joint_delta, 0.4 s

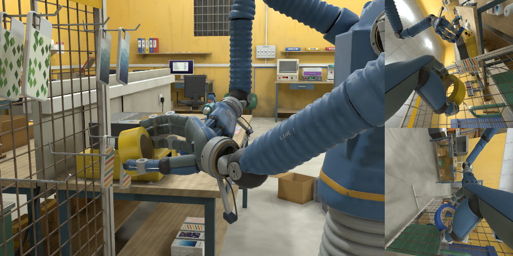R joints 122 -3 8 122 -57 62 -62, 590 8 179, 72 33 -61, -32 94 13, 101, tips 27 13 198, 37 141 199, 7 140 199, -22 133 194. L joints 74 85 68 118 -111 38 -75, 644 382 273, 99 -6 -9, 4 96 -27, 104, tips 27 -10 198, 37 -141 200, 7 -141 199, -22 -135 194. Torso joints 380. Camera 328 1395 503, 18 -97 -16, -98 -19 -1

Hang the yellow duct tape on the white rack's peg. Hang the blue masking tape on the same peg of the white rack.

R501500500500500499501485t501532497i498479499m501489499r500500500 L477440520426496546501485t501465497i499522500m500512499r500500500
